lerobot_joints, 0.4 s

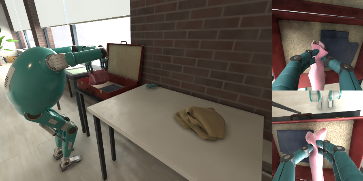R joints 118 39 -72 107 97 -100 3, 414 -14 198, 0 -15 -99, -1 99 -15, 4, tips 0 -18 145, 12 2 145, -12 3 146. L joints 119 35 -76 67 -80 85 -33, 595 -16 197, 0 -16 -99, 0 -99 16, 3, tips 0 15 144, 12 -3 147, -12 -8 145. Torso joints 381. Base. Camera -249 -1290 552, 68 63 -38, 68 -73 0
{"right_j1.pos": 118.0, "right_j2.pos": 39.0, "right_j3.pos": -72.5, "right_j4.pos": 106.9, "right_j5.pos": 97.4, "right_j6.pos": -100.0, "right_j7.pos": 3.5, "right_grip.pos": 3, "right_thumb_x.pos": 0.0, "right_thumb_y.pos": -18.4, "right_thumb_z.pos": 144.6, "right_index_x.pos": 11.5, "right_index_y.pos": 2.3, "right_index_z.pos": 145.4, "right_middle_x.pos": -11.5, "right_middle_y.pos": 2.6, "right_middle_z.pos": 146.1, "left_j1.pos": 118.6, "left_j2.pos": 35.0, "left_j3.pos": -75.6, "left_j4.pos": 66.5, "left_j5.pos": -80.4, "left_j6.pos": 84.6, "left_j7.pos": -32.8, "left_grip.pos": 3, "left_thumb_x.pos": 0.0, "left_thumb_y.pos": 15.1, "left_thumb_z.pos": 144.2, "left_index_x.pos": 11.5, "left_index_y.pos": -3.2, "left_index_z.pos": 146.6, "left_middle_x.pos": -11.5, "left_middle_y.pos": -7.6, "left_middle_z.pos": 144.9, "t1.pos": 380.9, "forward.pos": 0.0, "left.pos": 0.0, "turn_left.pos": 0.0}

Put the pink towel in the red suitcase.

{"right_j1.pos": 116.2, "right_j2.pos": 36.0, "right_j3.pos": -76.7, "right_j4.pos": 106.2, "right_j5.pos": 94.0, "right_j6.pos": -98.1, "right_j7.pos": 5.1, "right_grip.pos": 0, "right_thumb_x.pos": 0.0, "right_thumb_y.pos": 2.6, "right_thumb_z.pos": 135.1, "right_index_x.pos": 11.5, "right_index_y.pos": -12.2, "right_index_z.pos": 137.3, "right_middle_x.pos": -11.5, "right_middle_y.pos": -13.8, "right_middle_z.pos": 137.2, "left_j1.pos": 114.2, "left_j2.pos": 36.3, "left_j3.pos": -76.0, "left_j4.pos": 69.4, "left_j5.pos": -81.8, "left_j6.pos": 80.1, "left_j7.pos": -32.8, "left_grip.pos": 0, "left_thumb_x.pos": 0.0, "left_thumb_y.pos": -3.6, "left_thumb_z.pos": 135.6, "left_index_x.pos": 11.5, "left_index_y.pos": 14.0, "left_index_z.pos": 137.7, "left_middle_x.pos": -11.5, "left_middle_y.pos": 4.5, "left_middle_z.pos": 139.3, "t1.pos": 382.4, "forward.pos": 0.0, "left.pos": 0.0, "turn_left.pos": 0.0}
